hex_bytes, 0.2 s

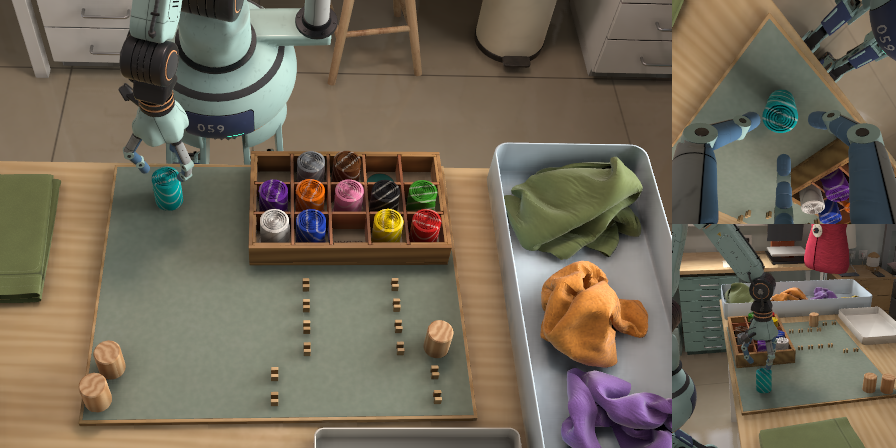R -246 1262 1040, 0 100 0, 96 0 29, 63, tips 0 -39 146, 34 20 146, -34 20 146. Base. Camera 2206, 4 81 59, 100 -5 0

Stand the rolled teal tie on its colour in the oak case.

8057D28408008008008E7800800800800800800800800800800800800
